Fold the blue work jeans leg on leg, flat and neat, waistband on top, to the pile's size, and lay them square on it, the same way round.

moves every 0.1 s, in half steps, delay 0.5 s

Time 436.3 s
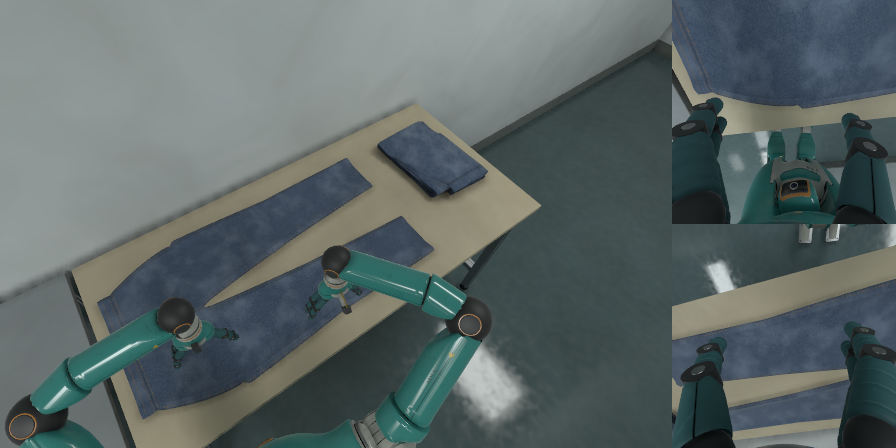C556 R510747351500600499409500459126t500425646i512574647m488574647e576688318 L426747318500600500590500543126t500575645i512426647m488426647e369702273

hold
R500494500 L500494500
R500482500e500480494 L500482500e500502506
R499466498503500501500e498458488 L502466499503500501500e500496508
R499454498e497442484 L501454497e504482505
R501446497e495438483 L499444498e506472500
R502442499500500500500e494438481 L500440500e508464498
R500450500e494440481 L502450499502500499500e509462495
R499458498e493442483 L501458497e508462491
R499458498502500499500e492442481 L499458498e509460489
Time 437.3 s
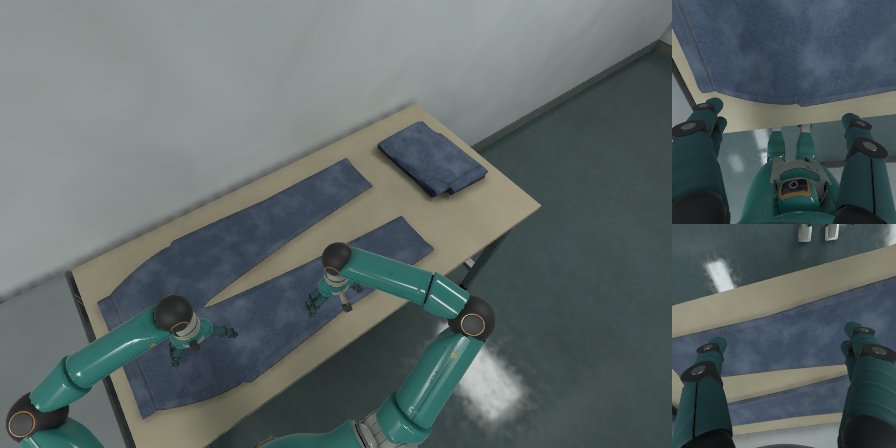C556 R510738350499600501409500459126t500425646i512574647m488574647e576681316 L427738318499600501590500543126t500575645i512426647m488426647e370701274

R500458500503500501500e494444481 L500460500501500502500e511460488
R502460499e492444481 L500460500e513462488
R500460500e487440479 L502458499e514460483
R498464501e483442478 L500462500e515460481
R498472501497500499500e480450483 L499474503497500499500e517468480
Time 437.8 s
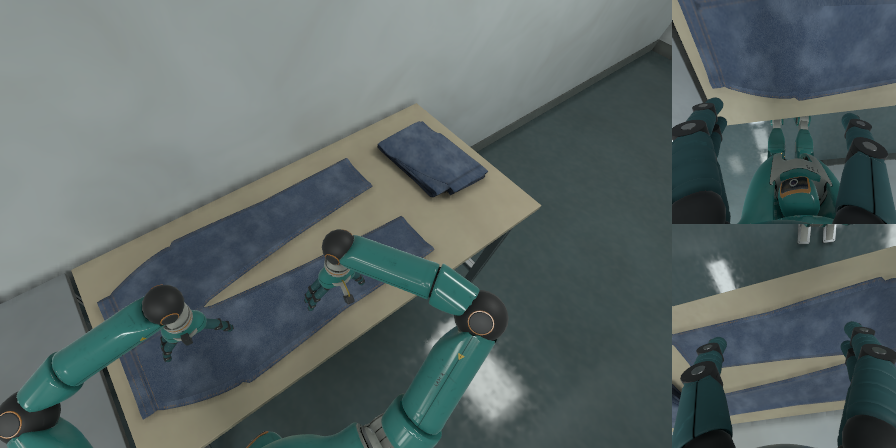C556 R510726350499600501409500459126t500425646i512574647m488574647e573664311 L427725318499600502590500543126t500575645i512426647m488426647e372690272

R499486503e475456487 L499488503e519476480
R497504505496500499500 L497502505497500499500e513494488
L497510505497500499500
R501510502 L499512503
hold
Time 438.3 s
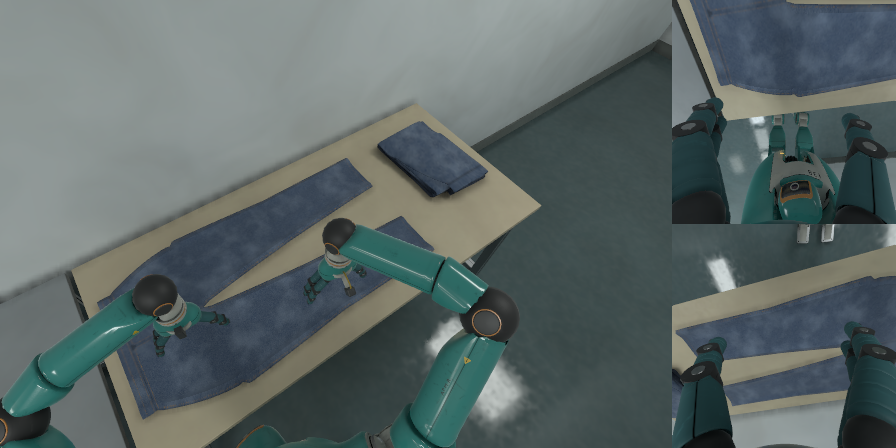C556 R510715350499600501409500459126t500425646i512574647m488574647e569649306 L427715318499600501590501543126t500575645i512426647m488426647e376679268

hold
hold
R498508501499500498500e504514511 L499510503499500498500e496512508
R497528505497500499500e508532525 L497530505497500499500e489538518
R500546506495500497500e513550534 L497548505496500499500e482560531
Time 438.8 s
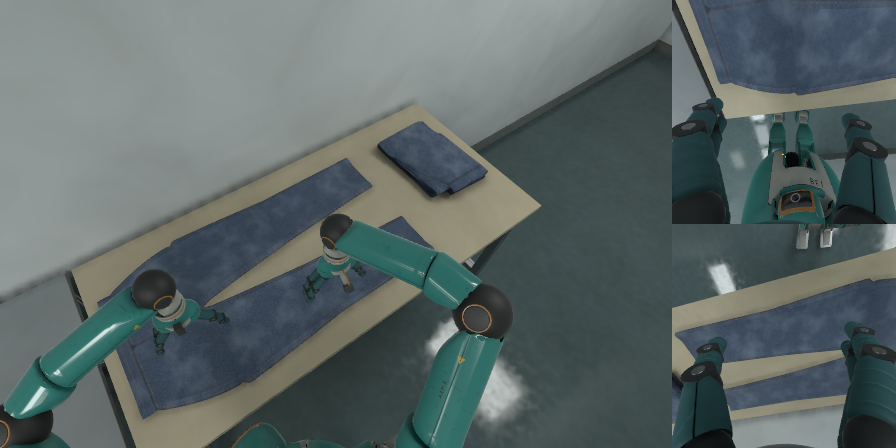C556 R510716351500600499409499459126t500425646i512574647m488574647e566646305 L426716319500600499590501543126t500575645i512426647m488426647e378679267

R499548504e520560531 L501548502497500499500e480566531
R502548499e521562527 L501548497e481568527
R501536497e520554517 L501536497e486558523
R501532496e517552514 L499532498e489552520
R501532497e514554512 L499532498e491550519
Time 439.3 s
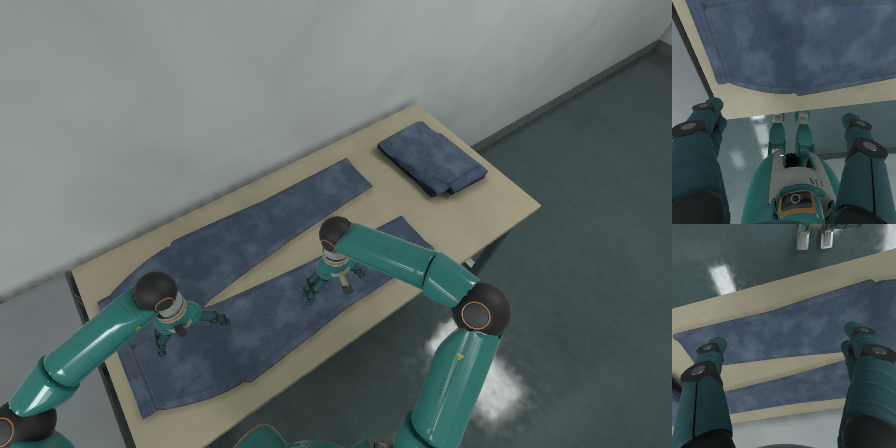C556 R509723352501600497409500459126t500425646i512574647m488574647e567652310 L426723319501600497591500543126t500575645i512426647m488426647e376687270

R500534500503500501500e514556512 L502534499503500501500e493552519
R502532499e514556510 L502530499e495550518
R501530497e511554509 L501530497e497548516
R501532497e509552508 L501532497e497550516
R500528500502500499500e508550506 L499528498501500502500e498548515
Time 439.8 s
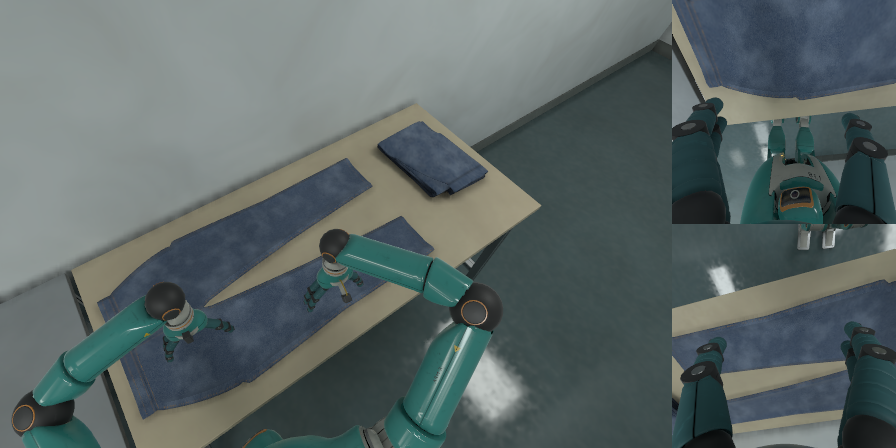C556 R510735351501600497409500459126t500425646i512574647m488574647e572668315 L426735319501600497590500543126t500575645i512426647m488426647e372704277

R502520499e508544504 L499518498503500501500e502538512
R501506497503500501500e504522499 L501506497
R499498498
hold
hold
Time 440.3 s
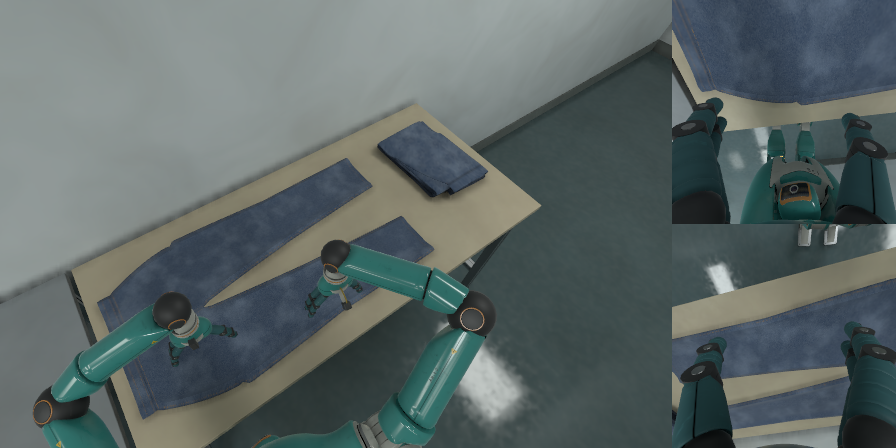C556 R510744351500600499409500459126t500425646i512574647m488574647e575683318 L426744319500600499590501543126t500575645i512426647m488426647e371718281

hold
hold
B501498501
L500500500 B502495502
B504491503
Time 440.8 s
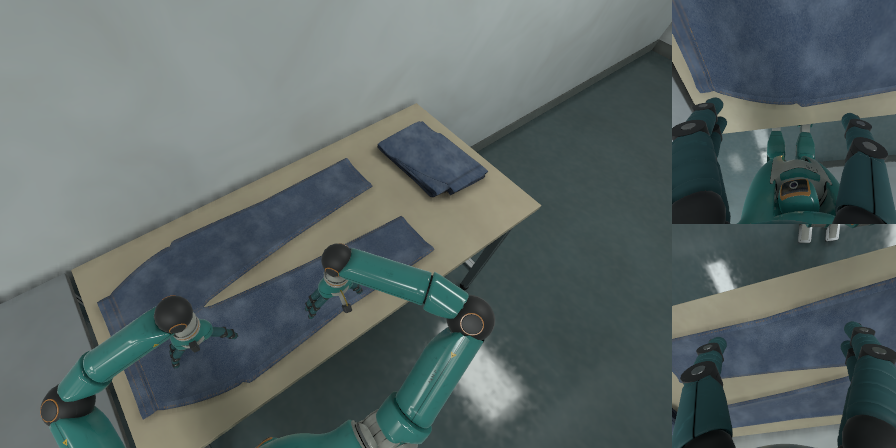C556 R510744351500600500409500459126t500425646i512574647m488574647e576686318 L426744318500600500590500543126t500575645i512426647m488426647e371720282

B506487505
B508484507
B509481508
B511477509
B512474510
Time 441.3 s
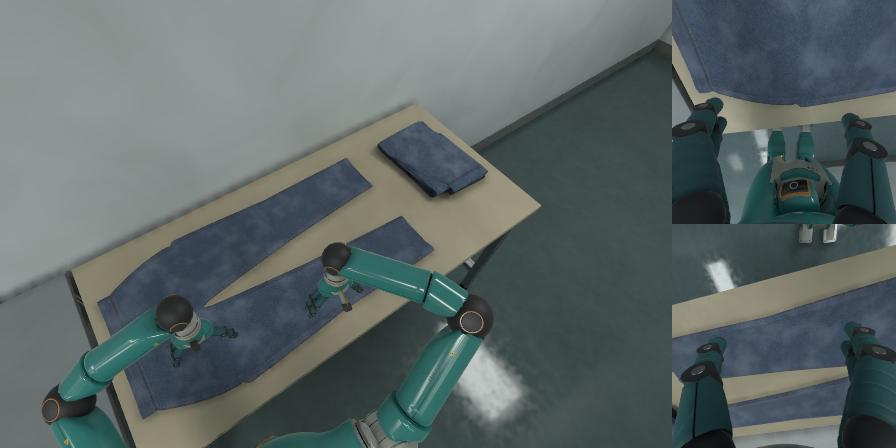C556 R511744353500600500409500458126t500425646i512574647m488574647e577686320 L428744320500600500590500543126t500575645i512426647m488426647e372720283

B513471511
B514469512
B516467513
B517466514
B517464515
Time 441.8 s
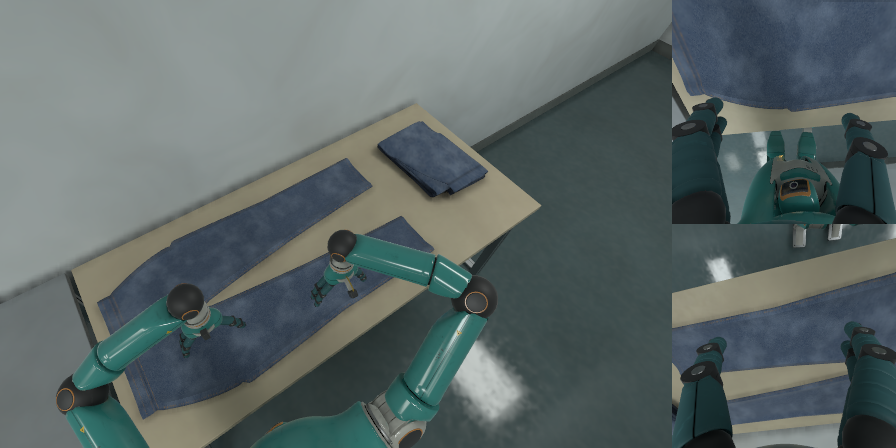C556 R514744363500600500411500455126t500425646i512574647m488574647e582686332 L432744327500600500589500546126t500575645i512426647m488426647e378720289

B517463515
B518462515
B518462515
B518462515
B518462515
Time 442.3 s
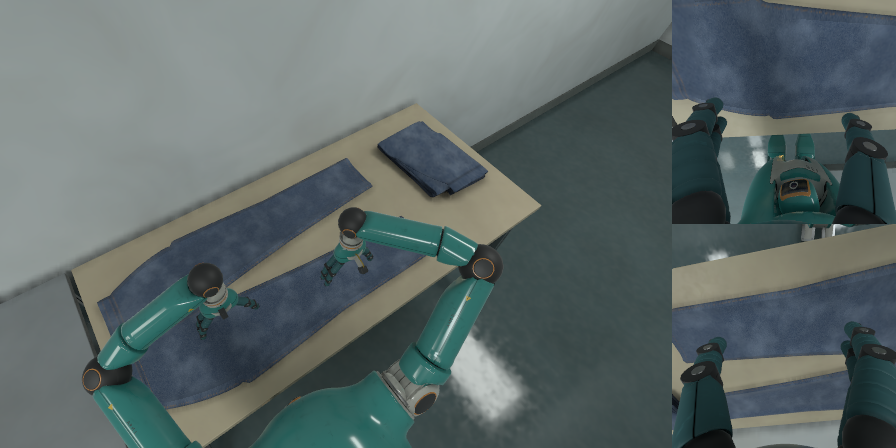C556 R520745380500600500413500451126t500425646i512574647m488574647e589686352 L440744340500600500586500550126t500575645i512426647m488426647e388720299

B517464514
B516465514
B516466513
L500500500 B515468513
B514471512
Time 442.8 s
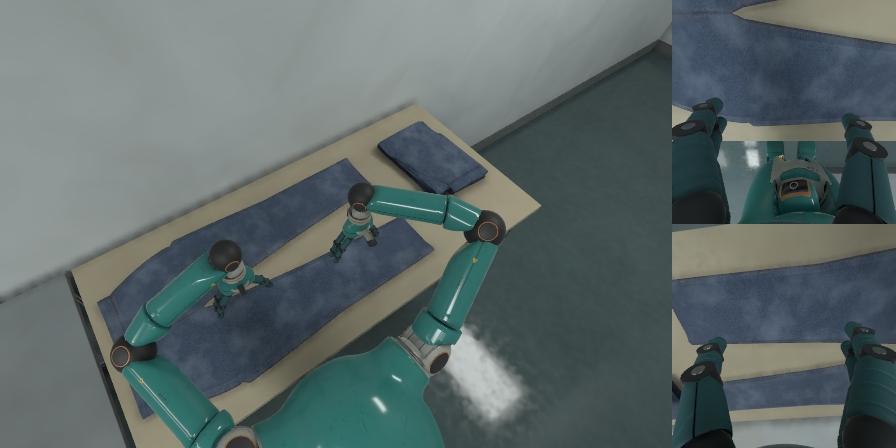C556 R526745399500600500416500446126t500425646i512574647m488574647e596686376 L448744355500600500583500555126t500575645i512426647m488426647e399720311

B513474511
B511476509
B509479508
B508482507
B507486506
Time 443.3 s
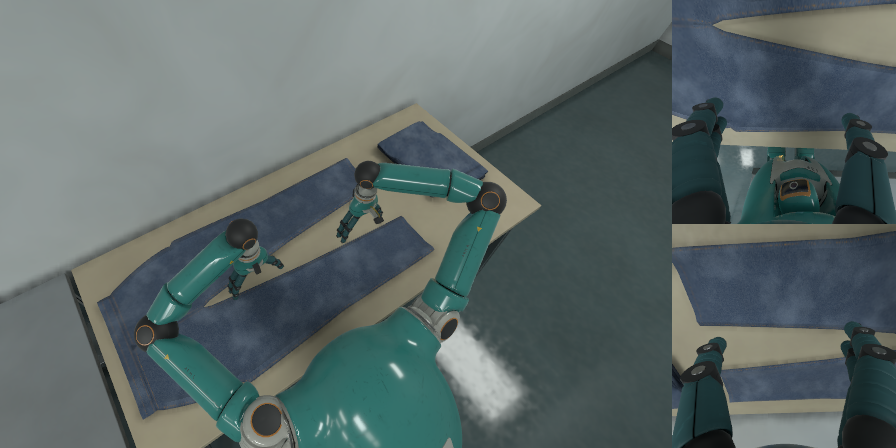C556 R531745418500600500419500441126t500425646i512574647m488574647e601686396 L455744369500600500580500560126t500575645i512426647m488426647e407720322

B505490504
B503494502
hold
hold
hold
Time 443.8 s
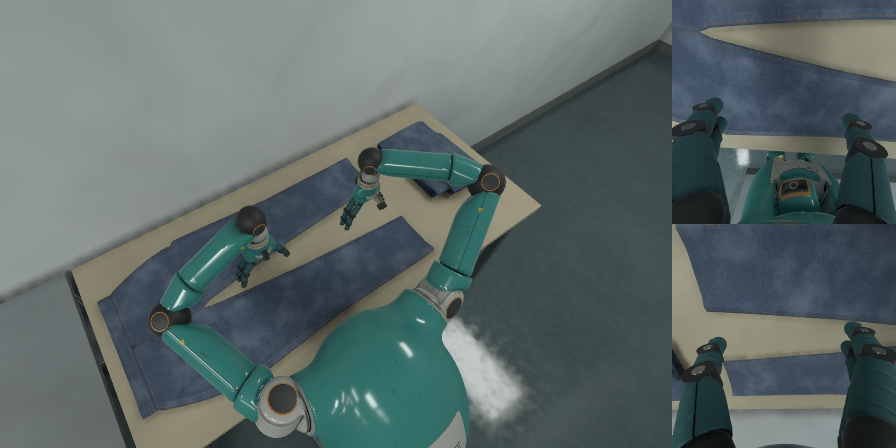C556 R532745427500600500421500439126t500425646i512574647m488574647e604686409 L458744376500600500579500562126t500575645i512426647m488426647e412720328

hold
hold
hold
R501498502500502500500
R501496510501508504500
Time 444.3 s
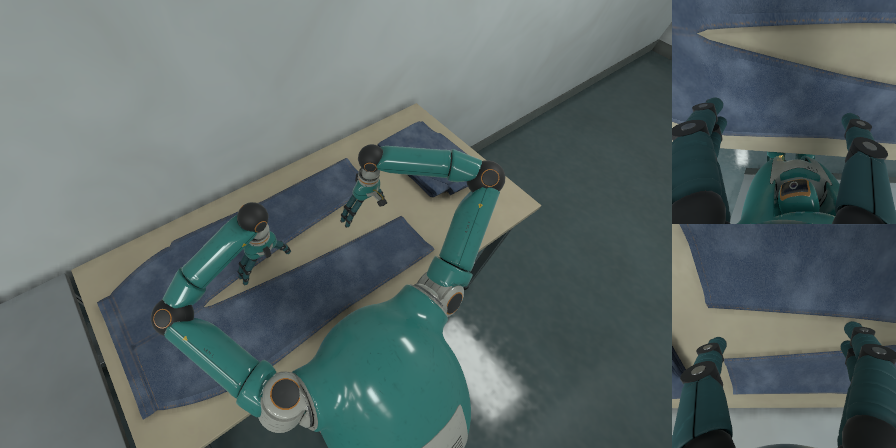C556 R532745428500600500421500439126t500425646i512574647m488574647e604686410 L458744377500600500579500562126t500575645i512426647m488426647e413720329

R505492524504518507500
R509490537505528509500
R512486546506536513500e524510497
R516482558505546517500e530512495
R521480569505554522500e535520498
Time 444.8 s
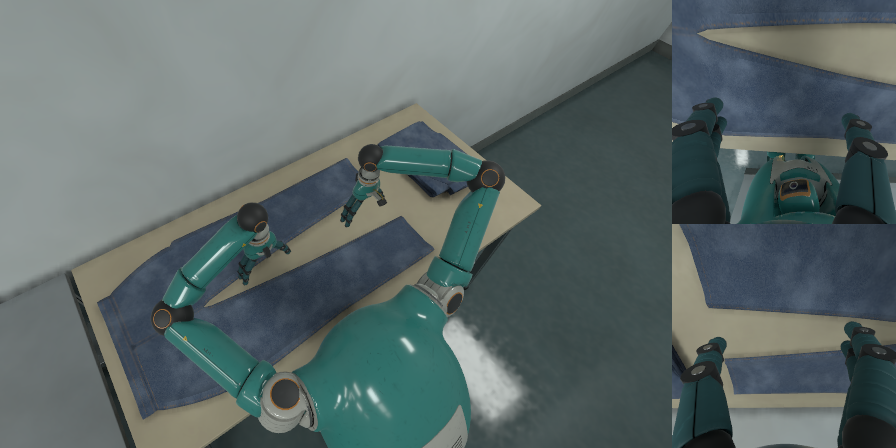C556 R533744430498600501418499443126t500425646i512574647m488574647e605686411 L459744377500600500579500562126t500575645i512426647m488426647e413720329

R527480580505562524500e537528499
R533484586504568526500e538534501
R539488591501574529500e539540505
R542494594496578533500e536546508
R543502598492580534500e531552511
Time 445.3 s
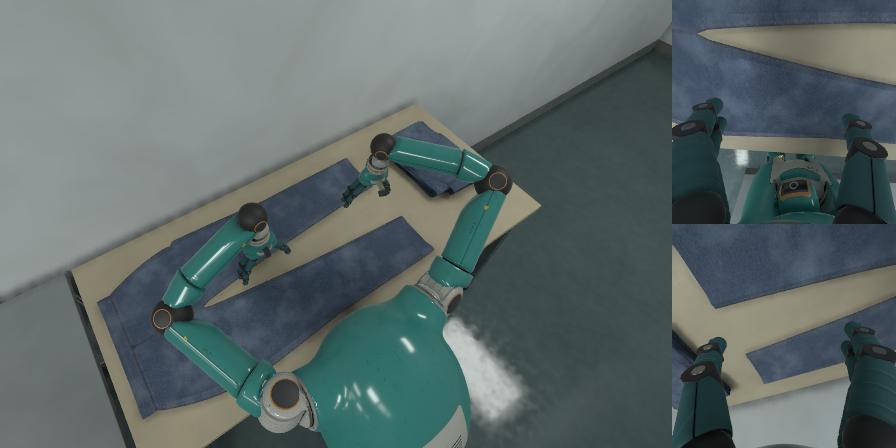C556 R536740443487599507404489475126t500425646i512574647m488574647e612690410 L459744377500600500578500562126t500575645i512426647m488426647e413720329

R543514598490582535500e522558518
R538524597486582536500e517560522
R529534594482580537500e508564525
R519544588480578536500
R507552584477576534500
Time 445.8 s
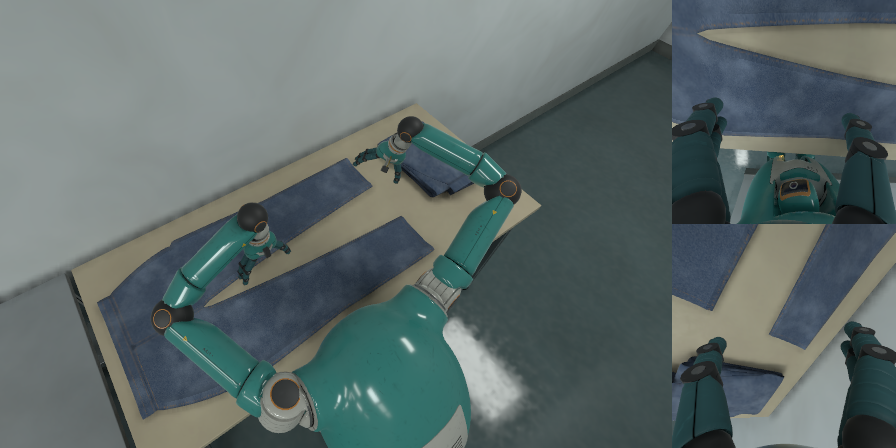C556 R547738468470593521417463542126t500425646i512574647m488574647e622702412 L459744377500600500579500562126t500575645i512426647m488426647e413720329

R493556578477572532500e475558535
R480560571478568530500e465546536
R468556564479564527500e458538534
R456552555480558523500e452536534
R448544548482554522500e449530531
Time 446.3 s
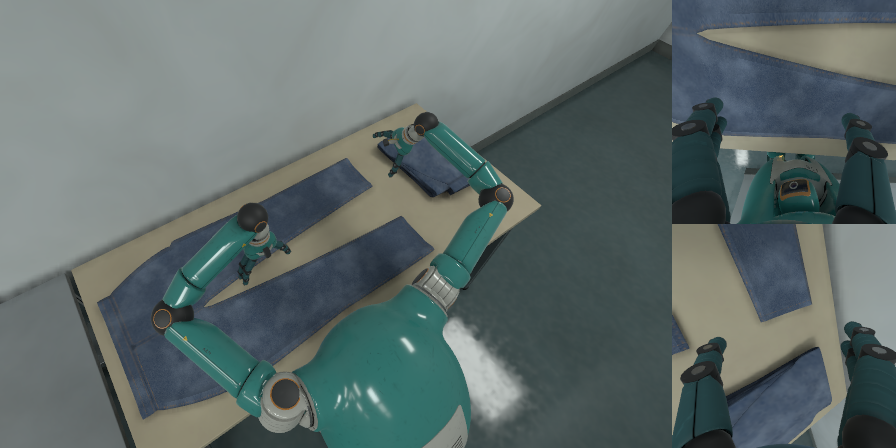C556 R553749492460586531483459590126t500425646i512574647m488574647e623719419 L459744377500600500579500562126t500575645i512426647m488426647e413720329

R442540541485550519500e444522530
R438530536488544516500e443514526
R438522530490538516500e444508523
R441512525493534513500e447504518
R446508521495530510500e448500516
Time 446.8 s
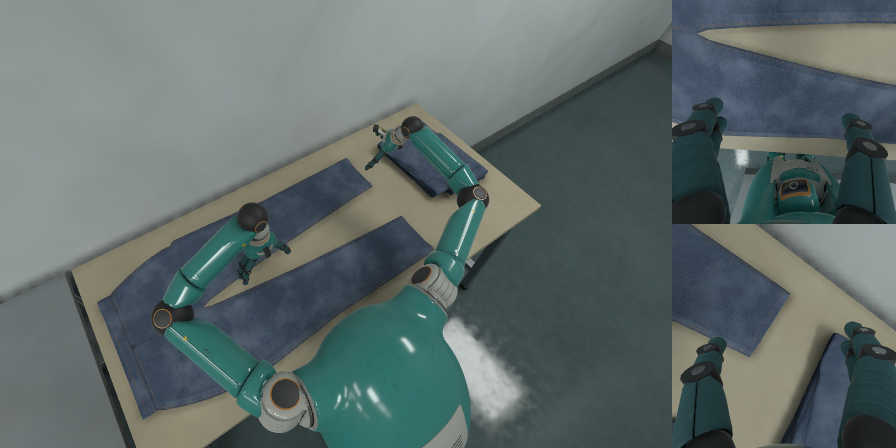C556 R541764510460584538548484586126t500425646i512574647m488574647e610731429 L459744377500600500578500562126t500575645i512426647m488426647e413720329

R451502517497524509500e457494511
R460500512499520509500e467498508
R467496508500516506500e473496506
R477496507501512504500e480494504
R485498505501506502500
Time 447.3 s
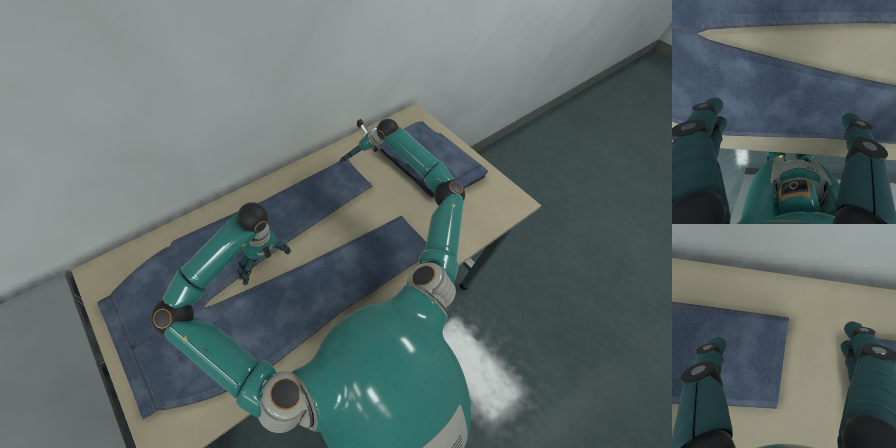C556 R526768517464583543573496568126t500425646i512574647m488574647e595733435 L459744377500600500578500562126t500575645i512426647m488426647e413719329

hold
hold
Rt500501500i500499500m500499500 L487502500501500502500t500498500i500502500m500502500e494488487
Rt500510500i500490500m500490500 L475504499503500503500t500490500i500510500m500510500e487478473
Rt500512500i500488500m500488500 L460506498505500503500t500488500i500512500m500512500e479474458
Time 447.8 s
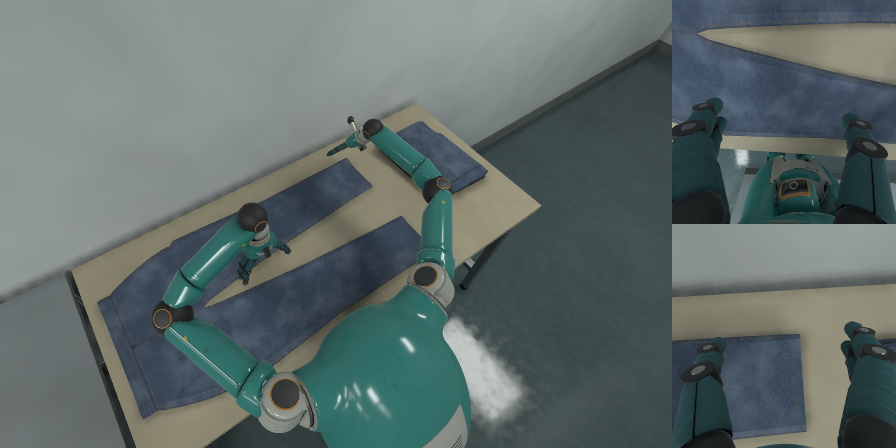C556 R518768520466581548582500558126t500425646i512574647m488574647e588731436 L459744377500600500579500562126t500575645i512426647m488426647e413720329

Rt500511500i500489500m500489500 L444510496508502504500t500489500i500511500m500511500e478468442
Rt500508499i500490499m500490499 L428514497508502506500t500492500i500511500m500511500e477464432
Rt500507500i500489500m500489500 L417514496511500507500t500494500i500511500m500511500e479474431
Rt500506500i500489500m500489500 L411514496511500507500t500494500i500511500m500511500e478496436
Rt500506500i500488500m500488500 L409518497511502507500t500494500i500511500m500511500e481510445
